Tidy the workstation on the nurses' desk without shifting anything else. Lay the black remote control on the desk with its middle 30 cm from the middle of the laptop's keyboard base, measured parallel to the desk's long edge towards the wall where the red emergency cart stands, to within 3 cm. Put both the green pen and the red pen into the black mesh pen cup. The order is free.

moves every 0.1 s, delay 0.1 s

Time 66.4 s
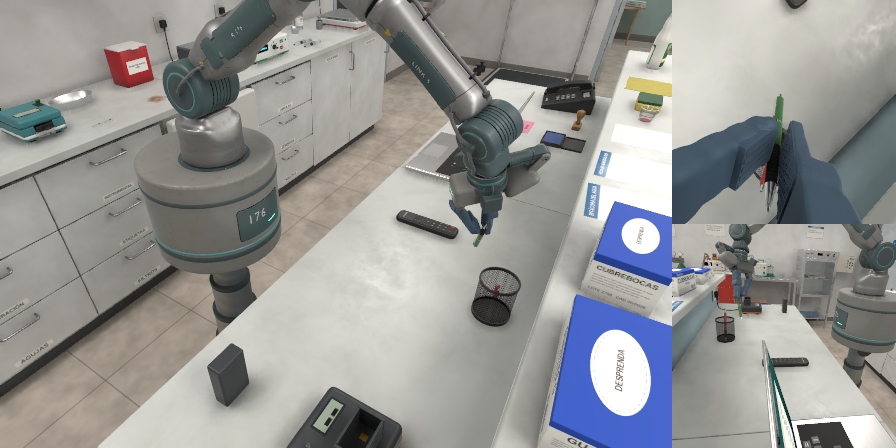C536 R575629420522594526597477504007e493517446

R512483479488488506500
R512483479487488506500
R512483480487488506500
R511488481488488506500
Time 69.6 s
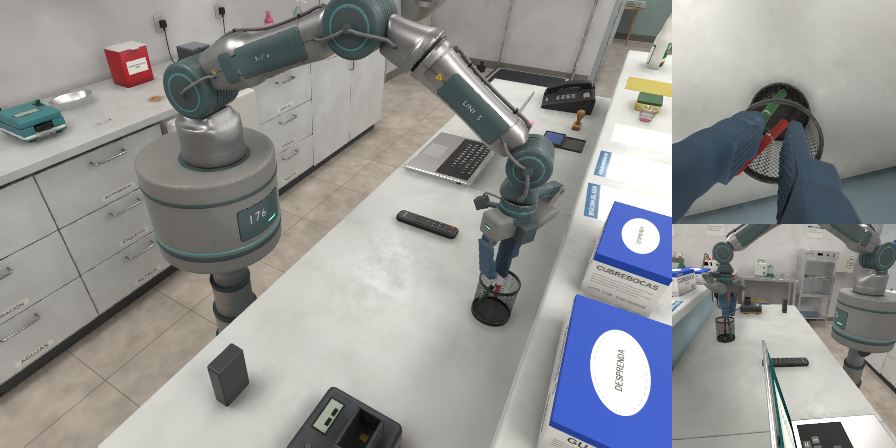C536 R584653412500600499592500539018e510540450

R499479500
R499468500
R497466504500499500510
R495473517501496499500
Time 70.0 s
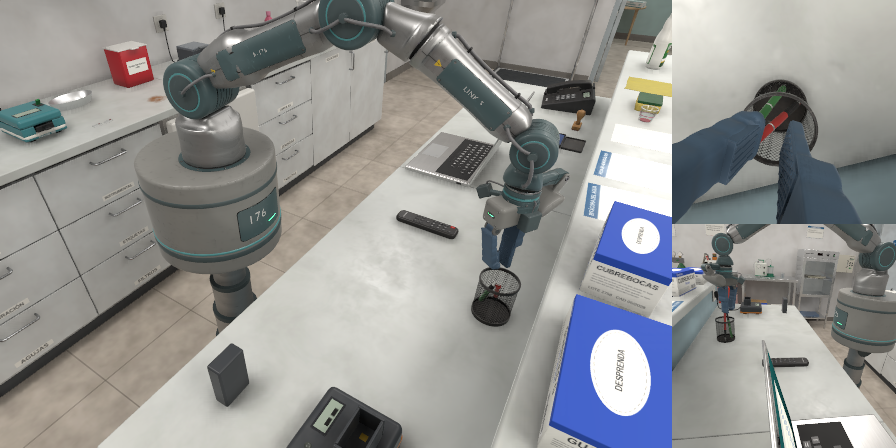C536 R584644412501600498592500539018e508536450

R491486534502492499525
R489498547503489499500
R488505554503488498514
R487512555503488498500
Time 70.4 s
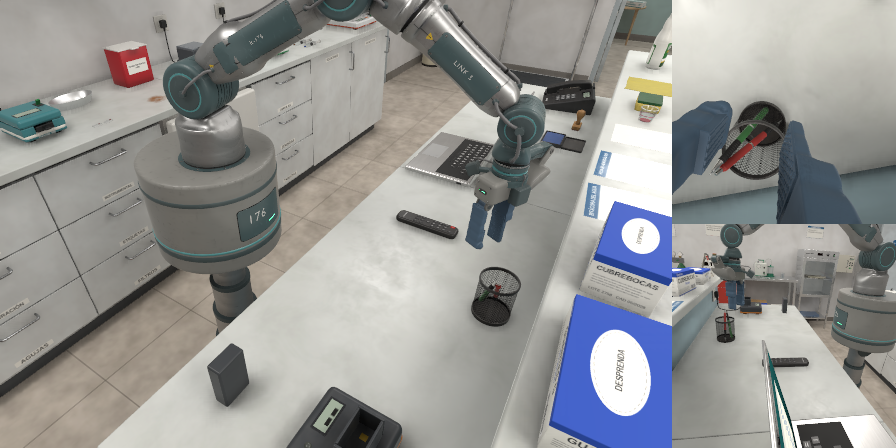C536 R581640427503600501587497550047e505526456

R487515555502489499509
R487516554502489499500
R487517555502489499503
R487516554502489498500
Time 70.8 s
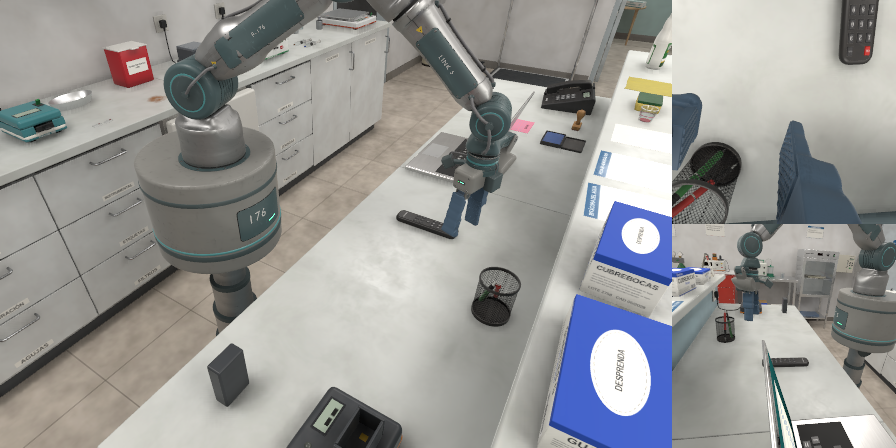C536 R577646450504600504577494563066e504520466

R487516553502489499500
R487516553502489499500
R486517553502490499500
R486517554502491499500
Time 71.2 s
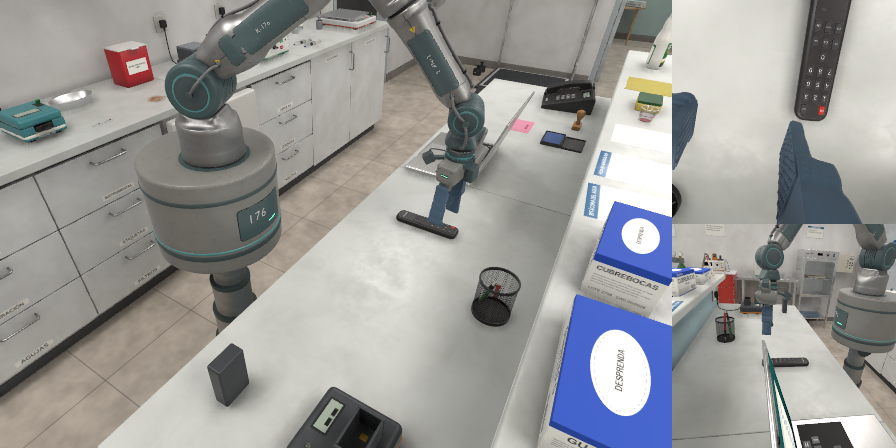C536 R572654472505600507566492574066e506519477

R487517551501491499503
R489519543501492499503
R491522533501494499503
R494522519501496499500
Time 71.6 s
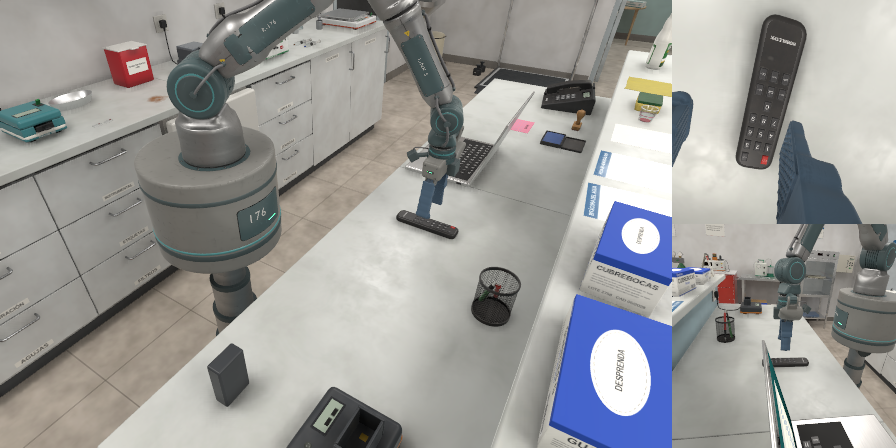C536 R568662492505600508557490582069e508520487

R497520508500497500500
R499511501
hold
R498498500501500499500
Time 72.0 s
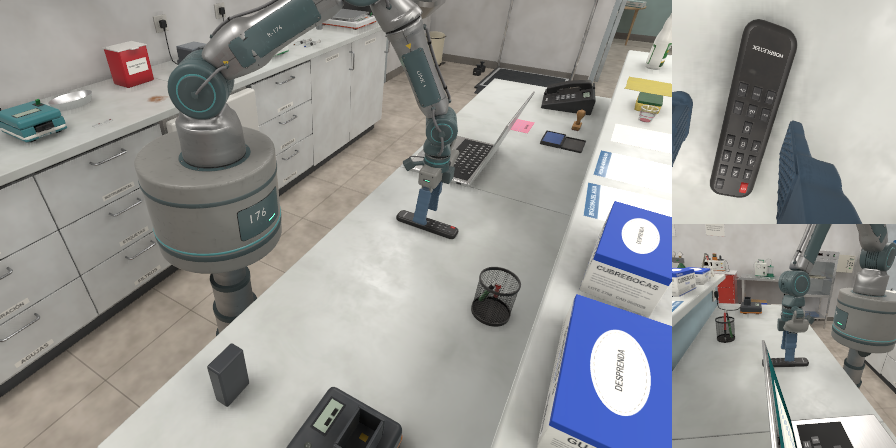C536 R567669495505600508554490584069e512526491

hold
hold
hold
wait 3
R499499499
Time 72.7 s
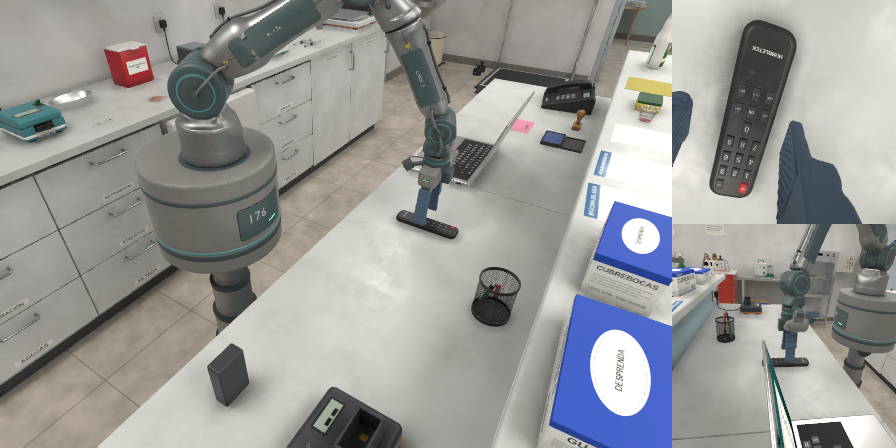C536 R567669495506599509554489584069e511525490

hold
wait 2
R501504499
R503510499
R503515499
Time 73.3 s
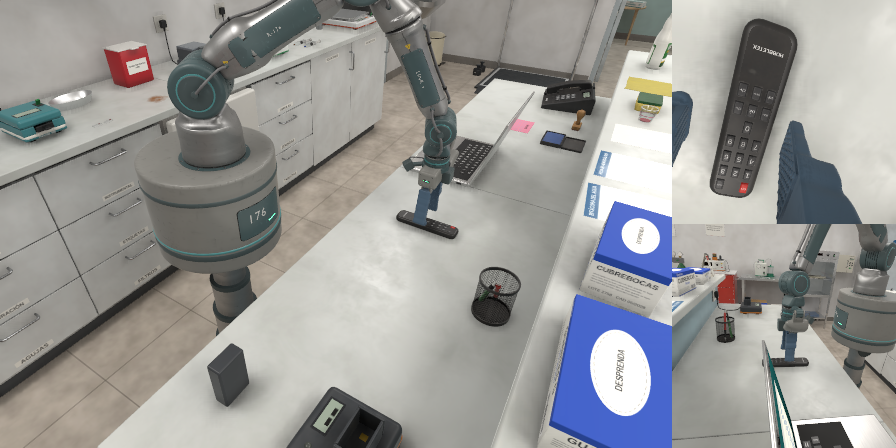C536 R567670495506599509554489584069e512526490

R501516499500500500485
R497513497
R495509495
R496503495
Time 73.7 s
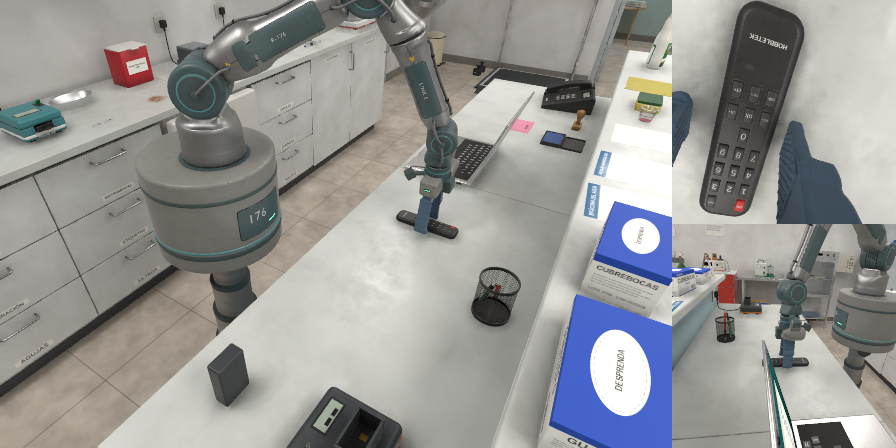C536 R568677495505599509554490584068e515532490

hold
hold
R498499501500500500484
hold
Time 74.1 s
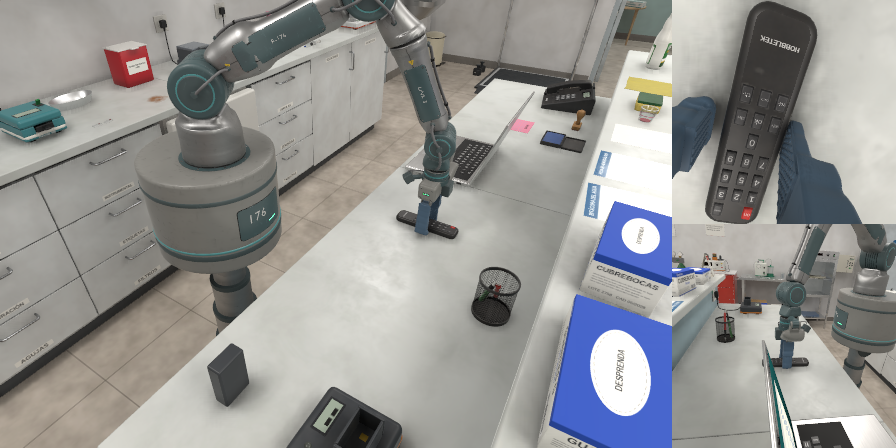C536 R568678493505599509554489584054e515532489

hold
R499499499
hold
R499499499500500500490
hold
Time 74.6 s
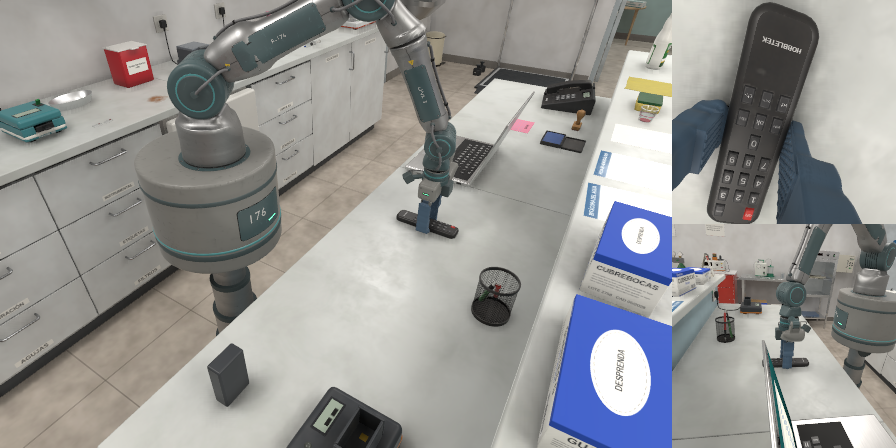C536 R568678494505599509554489584045e515532489

hold
R499491500
R499483502
R498476508
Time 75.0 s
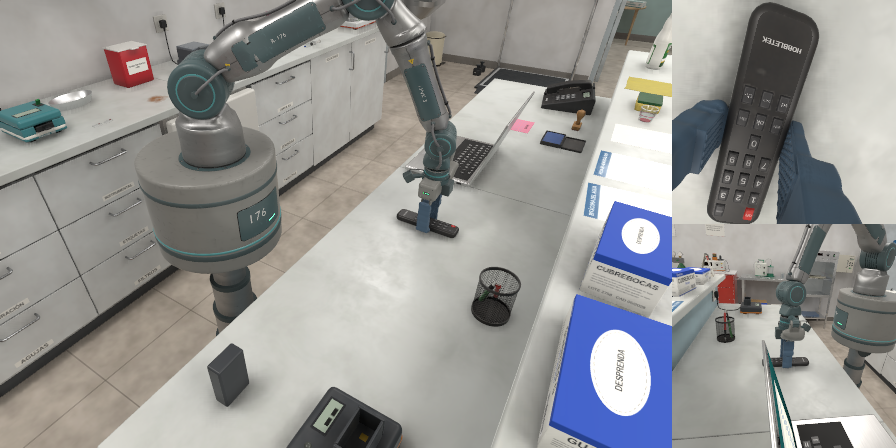C536 R568676494505599509554489584045e515532489

R497475517
R498483530
R498493542
R498500549
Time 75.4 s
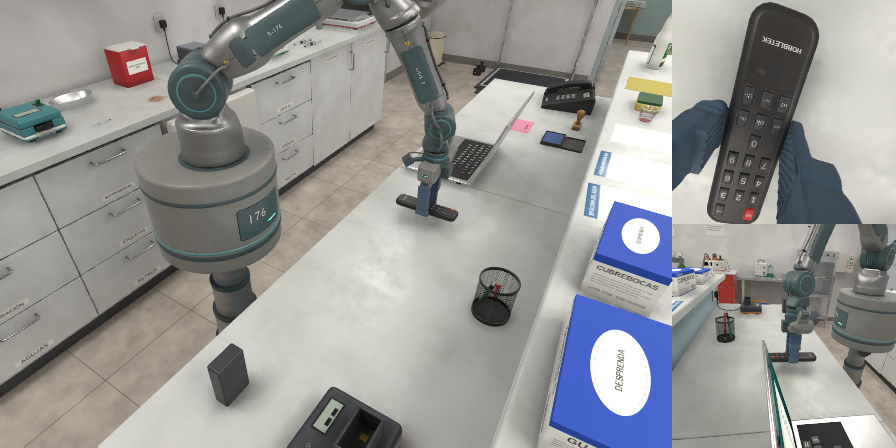C536 R567669503505599509554490584045e511525493

R497501550
R497502548
R497503545
R497510533
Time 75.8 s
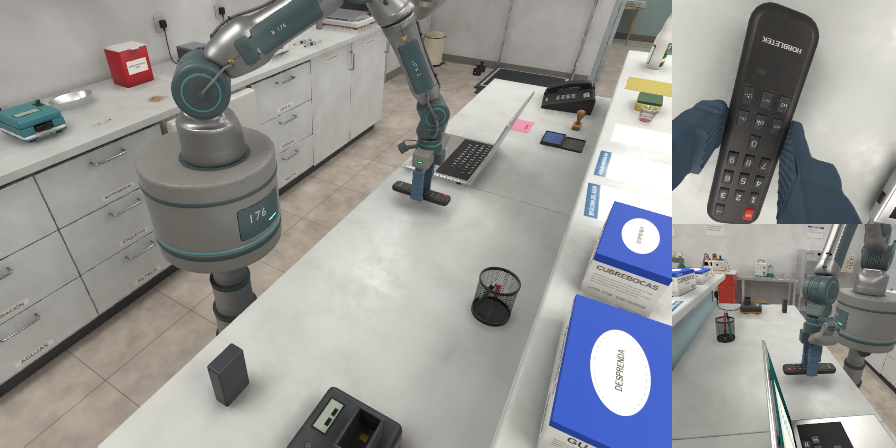C536 R567670523505600509554490584045e511527506

R498517520
R498518507
R499514501500500499516
R498506499
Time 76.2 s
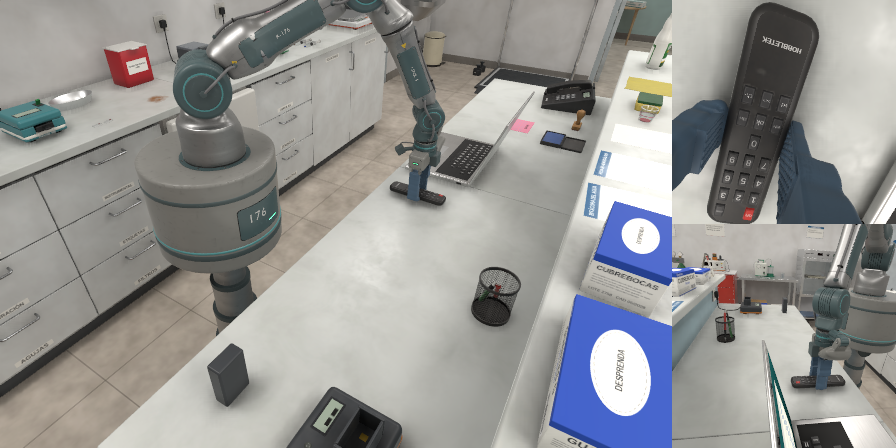C536 R567677531505599509554490584045e513533513

R498501500
hold
hold
hold
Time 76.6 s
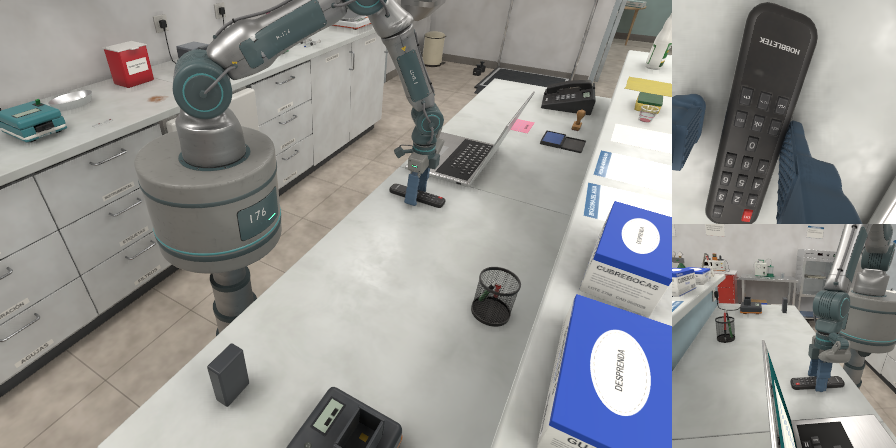C536 R567678531506599509554490584061e513534513

R500491501500500500504
R501482502500500500506
R501471503
R499464502
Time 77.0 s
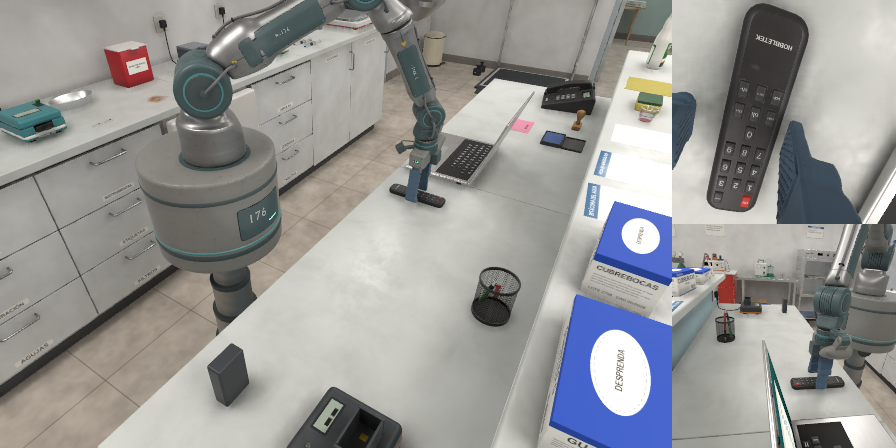C536 R567674531506599509554490584067e512532513

R499455501
R499451500
R499451500
R499456500
